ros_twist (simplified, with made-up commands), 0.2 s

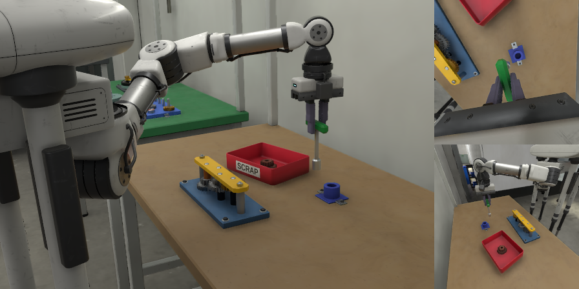R 780 -43 1009, -1 0 -100, 93 -37 -1, 17. Base. Camera -105 -815 1340, 58 76 -30, 79 -62 -5

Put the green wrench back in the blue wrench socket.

twist: {linear: {x: 0.139, y: -0.042, z: -0.080}, angular: {x: 0.00, y: 0.00, z: 0.34}}
gripper: {position: 0.008}
cmd_vel: {linear: {x: 0.000, y: 0.000}, angular: {z: 0.00}}
